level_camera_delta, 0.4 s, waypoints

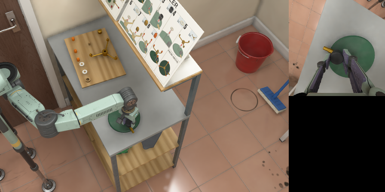R -51 1550 802, 0 100 0, -82 0 58, 34. Base. Camera 1601, 1 85 53, 100 -2 0

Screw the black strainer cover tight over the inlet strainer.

R500501500500501500512 B500500500
